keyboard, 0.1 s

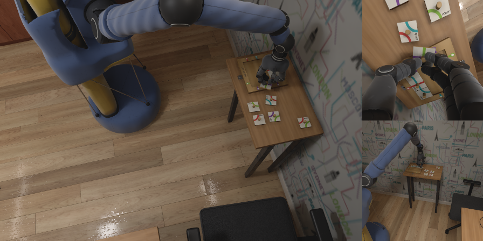R 352 1138 704, 0 100 -1, -95 1 33, 0, tips 0 -13 176, 15 13 179, -15 8 176. Base. Camera 1994, -5 91 41, 100 5 0

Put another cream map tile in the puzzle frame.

> d2 f4 w10 q7 x1
